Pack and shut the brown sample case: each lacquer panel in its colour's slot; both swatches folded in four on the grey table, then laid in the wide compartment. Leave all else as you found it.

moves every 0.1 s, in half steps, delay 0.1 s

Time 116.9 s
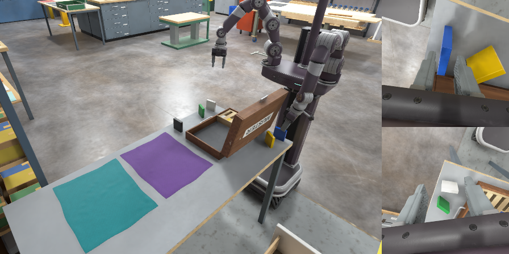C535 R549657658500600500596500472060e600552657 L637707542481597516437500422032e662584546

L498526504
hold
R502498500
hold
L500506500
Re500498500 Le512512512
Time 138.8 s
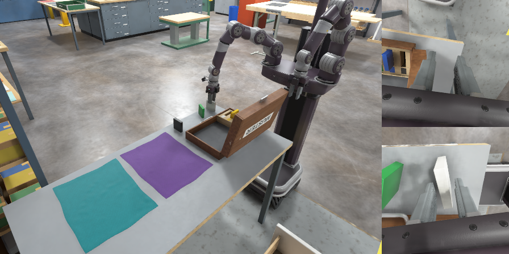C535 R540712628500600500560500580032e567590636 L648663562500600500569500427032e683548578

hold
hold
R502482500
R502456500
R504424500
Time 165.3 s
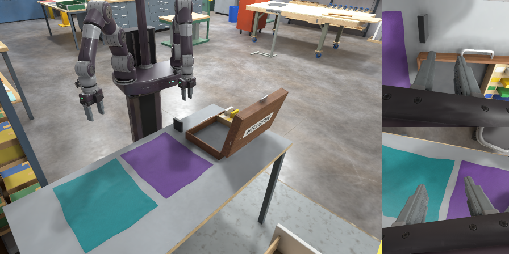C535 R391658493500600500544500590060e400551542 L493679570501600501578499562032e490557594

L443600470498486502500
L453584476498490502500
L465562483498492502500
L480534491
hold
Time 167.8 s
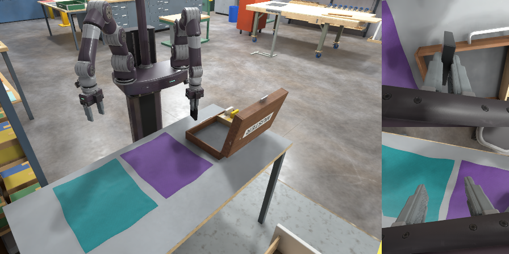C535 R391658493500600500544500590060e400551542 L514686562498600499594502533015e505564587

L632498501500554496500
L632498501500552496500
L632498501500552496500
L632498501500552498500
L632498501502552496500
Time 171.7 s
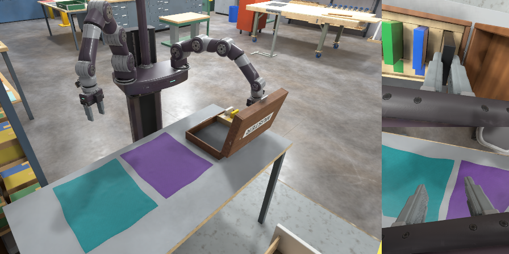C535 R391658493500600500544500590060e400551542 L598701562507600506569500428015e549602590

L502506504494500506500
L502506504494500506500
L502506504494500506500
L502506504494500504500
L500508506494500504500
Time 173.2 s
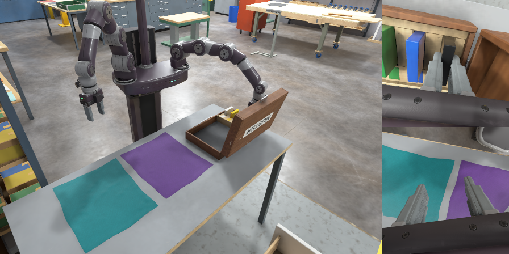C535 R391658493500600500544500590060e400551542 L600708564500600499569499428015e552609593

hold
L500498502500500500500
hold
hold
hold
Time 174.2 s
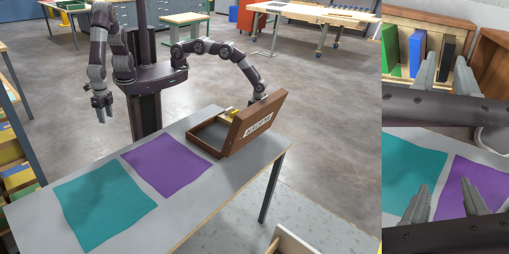C535 R410665495499600501522499597050e407553539 L597701563500600499568499427050e551603593

R610540514498460498500 L401460466500508502500
R612542514498460498500 L377468458500510502500
R614542512500460498500 L371474455500510500500
R614540514500460496500 L371478457502512500500
R614540514500460496500 L371480457502512502500
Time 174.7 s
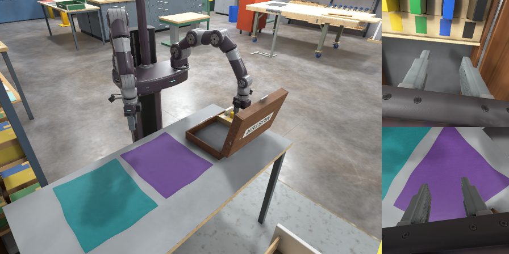C535 R438675498499600500489499599050e424559534 L568695552501600500562499421050e535585585

R614540514500462498500 L373480458500510502500
R614540514498462498500 L379480458500510502500
R612538514498462496500 L399482466500510502500
R606536514500462496500 L425486475500508502500
R588530511500470498500 L458492487
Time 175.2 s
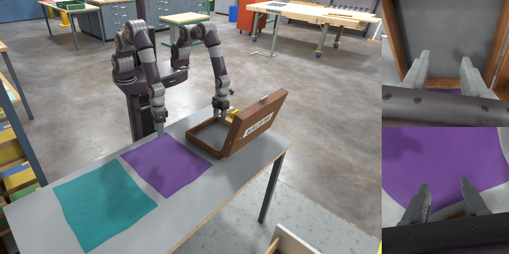C535 R467686501499600500455499589050e444570532 L540691543501600500555499416050e518577578

R566522508500478498500 L484498495
R536510505500488496500
L498498502500500502500
hold
R498498502
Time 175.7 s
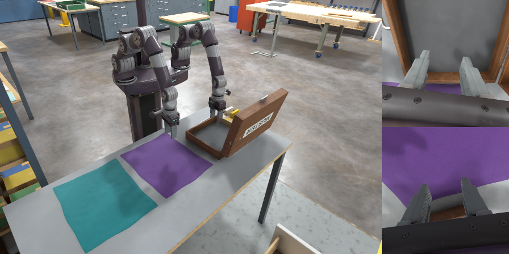C535 R476690502500600500446500584050e449574532 L538690542499600500554500416050e517577578

hold
hold
B500497501
B500488504
B500476508
B501463512
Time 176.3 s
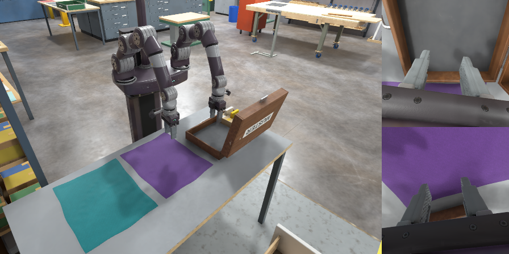C535 R475689501500600500445500584050e446574529 L536691541499600500555500417050e513577576

B501453516
B501445519
B501439520
B501437521
B502437521
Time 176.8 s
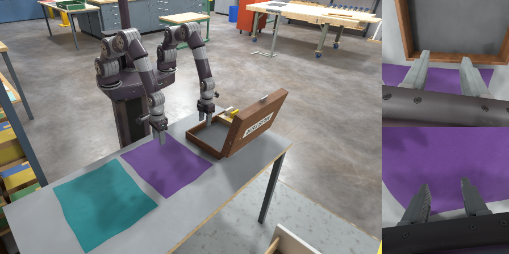C535 R459690486500600500440500580050e428574512 L518690531499600500560500420050e492577563

B502440520
B501446518
B501455516
B501465512
B500477508
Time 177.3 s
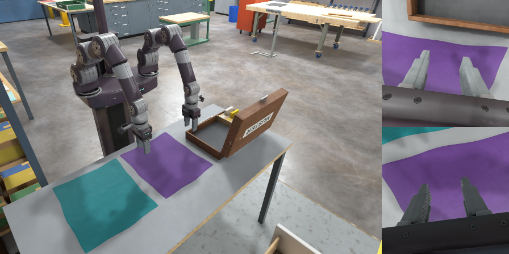C535 R444690470501600501434500576050e413574495 L500690518500600500566500425050e474577551

B500490504
hold
hold
hold
hold
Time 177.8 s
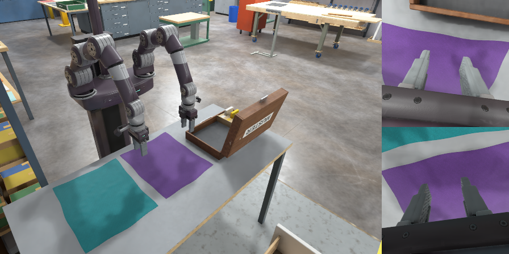C535 R444689469500600500434500575050e412574494 L498691518499600500567500425050e472577550

hold
hold
hold
hold
R500524508 L492522500
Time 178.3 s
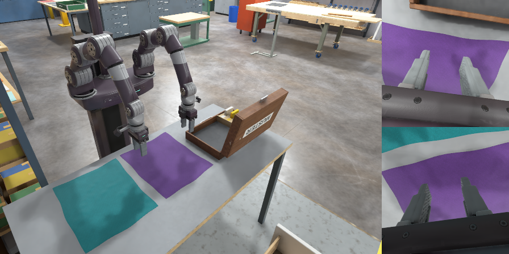C535 R443690468500600500434500575050e412574494 L498690517499600500567500425050e472577550

R500552514 L482550497
R499576516 L474574495
R499586518 L472584493
R499584518 L476582497
R500572514 L482570499
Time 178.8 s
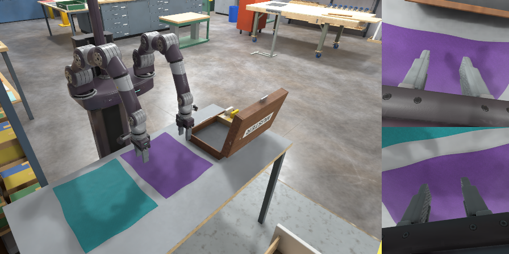C535 R443707472500600501434499575050e419589491 L493708516499600501567501425050e474591542

R498560510 L488556500498500498500
R498546504 L494544500
R500526502 L498524500
hold
hold
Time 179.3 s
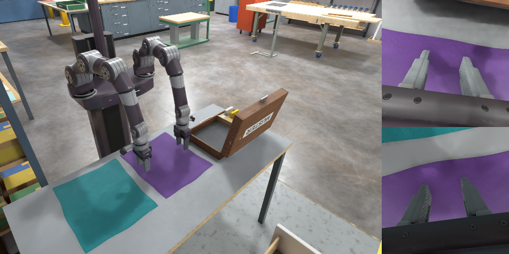C535 R443720473500600501434500575050e422597490 L491720515500600500567500425050e474599540

L498498502
hold
hold
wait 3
R498500502 L498500500
R498504502 L498504500
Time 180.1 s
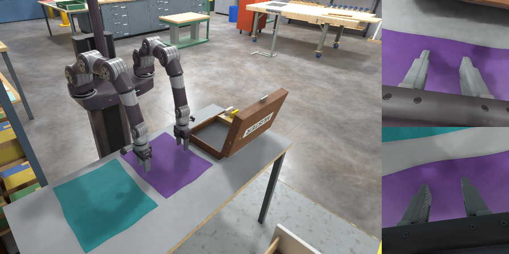C535 R443720473500600500434500575050e422597490 L491720516500600500567500425050e474599540

R498508500 L498508502
R498510500 L500508502
R498508502 L500508502
R500508502 L498508500
R500508502 L498508500
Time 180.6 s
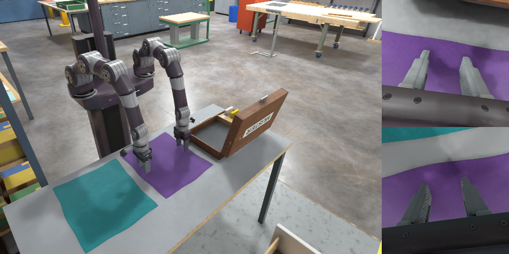C535 R443722473500600500434500575050e423600489 L491722516500600500567500425050e475601539

R498508500 L500508502
R498508500 L500508502
R498508502 L498508502
R500508502 L498508502
R500496500 L498498502
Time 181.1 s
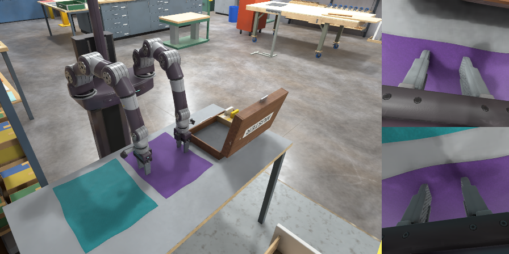C535 R443725473500600500434500575050e423602489 L491724515500600500567499425050e475603539

hold
hold
R498498502
hold
hold
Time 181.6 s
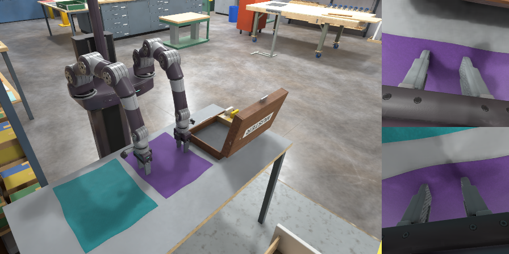C535 R443725473500600500434500575050e423602489 L491724515500600500567500425050e475603539

hold
R498504502
R498508502
R500510502
R498498502
hold
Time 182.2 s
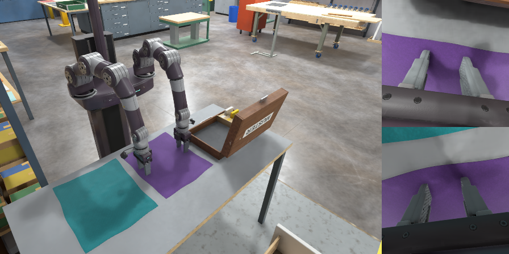C535 R443725473500600500434500575050e423602489 L491724516500600500567500425050e475603539

R500500500
hold
hold
hold
R500502500 L500502500
R500506500 L500506500
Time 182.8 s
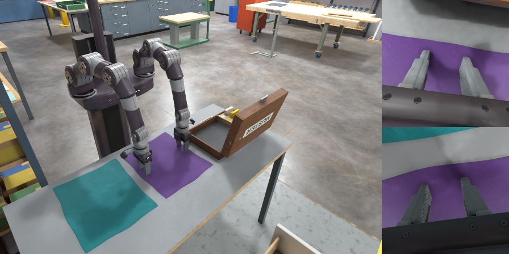C535 R443725473500600500434500575050e423602489 L491724515500600500567500425050e475603539

R500508502 L498506502
R500508500498500500490 L498508502500500500490
R500510500498500500490 L498508502500500500490
R500510502500500498490 L498510502500500502490
L498510502500500502490
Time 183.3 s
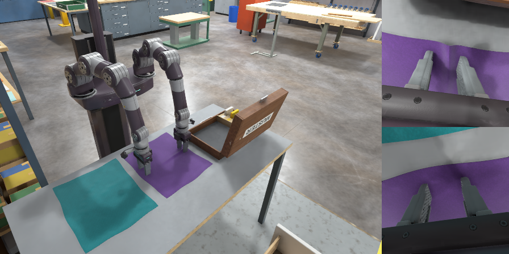C535 R443725474500600500434499575040e423603489 L491724515500600499567499425030e475603539

R500510500500500498490 L498510502500500500490
R500510500498500500490 L498510502500500500490
R500510500498500500490 L498510502500500502490
R498510500500500498490 L498510502500500502490
R498510500500500498490 L500510502500500500492
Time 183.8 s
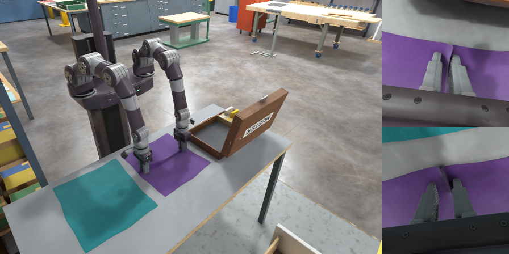C535 R443725473500600500434500575021e423603489 L491724515500600500567499425012e475604539

R498510500500500500490 L500510502500500500494
R500510500500500500492 L498510502500500502495
R500510500500500498494
R498510502500500498495
hold
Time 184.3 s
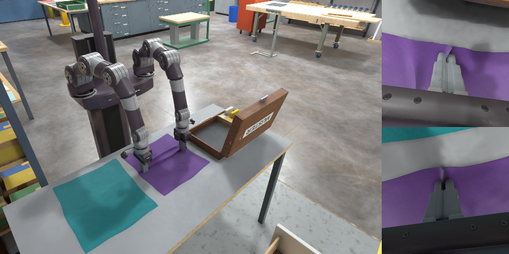C535 R443725473500600500434500575003e423603489 L491724515500600499567499425002e475604539

hold
R498504500500500500500 L498502502
R498498500 L498496504
R498496502 L498496502
R498496502
hold
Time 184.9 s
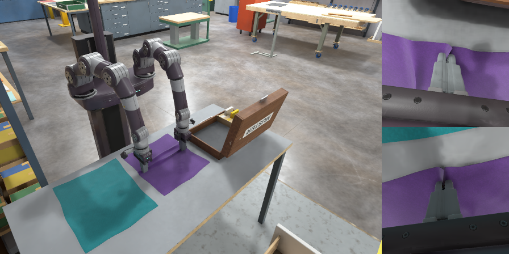C535 R443725473500600500434500575002e423602489 L491724515500600500567500425002e475603539

hold
hold
R500472502 L498470500
R500440504500502500500 L500440500500502498500
R495414518500510500500 L508414500500510498500
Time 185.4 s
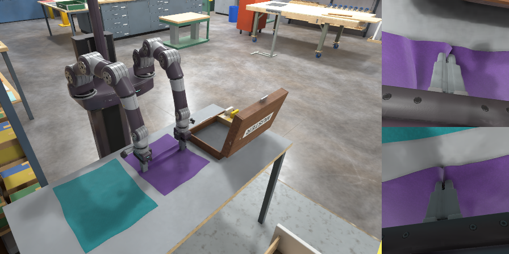C535 R444721473500600500434500575002e422596490 L491720515500600500567500425002e474597540

R493404536500518500500 L516404501502520498500
R492408560500532500500 L532406497502534498500
R491418582500546502500 L544418494504546496500
R495426594502552502500 L544426492504552496500
R499430598502554500500 L540430489502554496500
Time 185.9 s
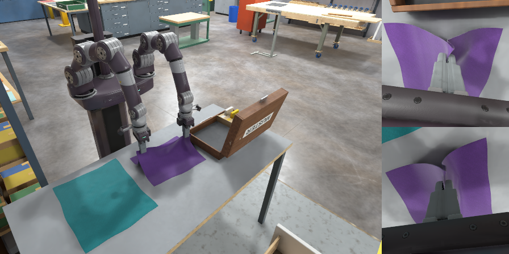C535 R442697488500600499458501591002e417574505 L499696514503600501542499409002e472581546

R502432602502554500500 L534432487502554494500
R508432604504554500500 L528432487502552494500
R514432605504554500500 L523430485500552494500
R520432603504554500500 L519432485500552494500
R526432601504552500500 L512434486500552494500
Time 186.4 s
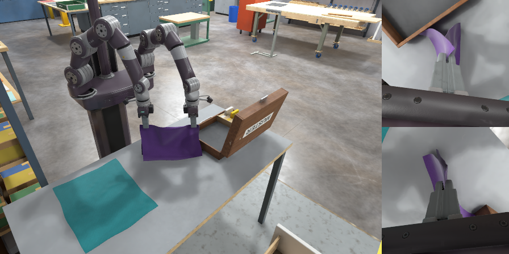C535 R445679514500600499507501600002e410560525 L507678510508600499493500400002e470572551

R529434599504552500500 L506434486498550496500
R527444583502544500500 L500444490498542496500
R524456563502532500500 L496458494498532498500
R513476534504518500500 L496478496500518498500
R504492512
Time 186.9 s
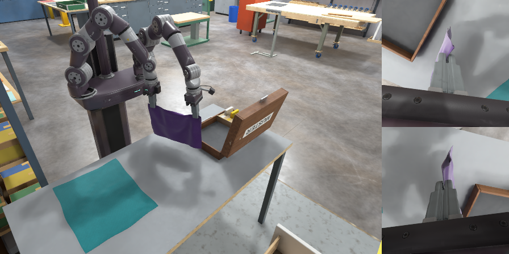C535 R452665535500600499544501590002e406555535 L508664508511599494456499410002e467566555

hold
hold
hold
hold
hold
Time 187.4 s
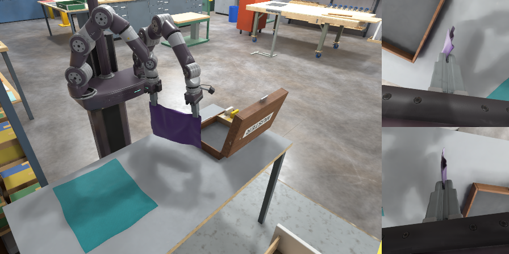C535 R452665536500600500545500589002e406555535 L509664508511599494455500411002e467566555

L496498502
R496500500
hold
hold
hold
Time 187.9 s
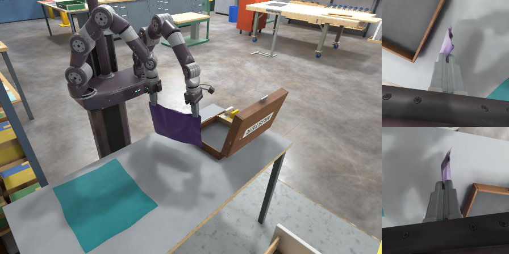C535 R452665536500600500545500589002e406555535 L508664508511599494455500411002e467566555

hold
hold
hold
hold
hold
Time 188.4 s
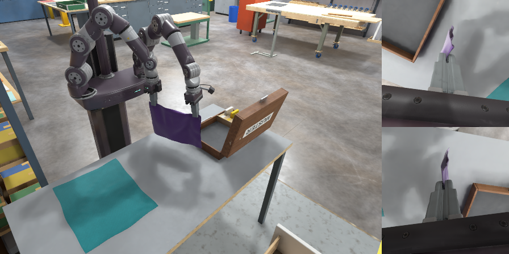C535 R452665536500600500545500589002e406555535 L508664508511599494455500411002e467566555

hold
hold
hold
hold
hold
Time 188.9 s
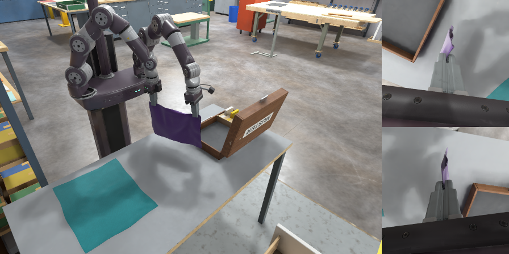C535 R452665536500600500545500589002e406555535 L508664508511599494455500411002e467566555

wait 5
R498502500 L498502500
R494526494 L494526494
R492556486 L490556488498502498500
R489576478 L489576480498502496500
R485584471 L485584469496500496500
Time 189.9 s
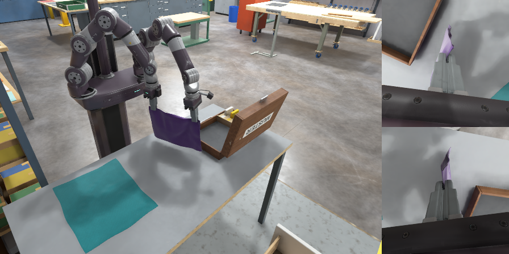C535 R451675533500600500545500589002e412560533 L507674505512599494455500411002e468572550

R474570451 L474570451496500494500
R462552433 L464550433496500492500
R459546424 L459546424494500492500
R459552424 L459552426494500492500
R462558429 L462558431494500492500
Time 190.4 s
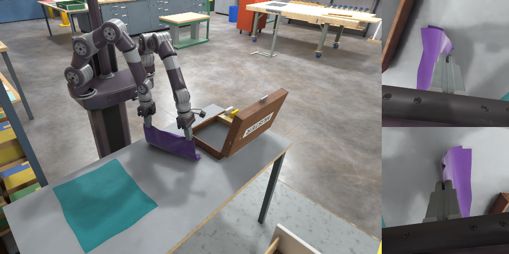C535 R442692516500600501545499589002e418569521 L498691488518598491455500411002e465586537

R466564433 L466562433494500490500
R466566435 L468564435494500490500
R464566435496500500500 L466564435494502492500
R466564433 L466564435492502492500
R466564435 L466564437492500490500
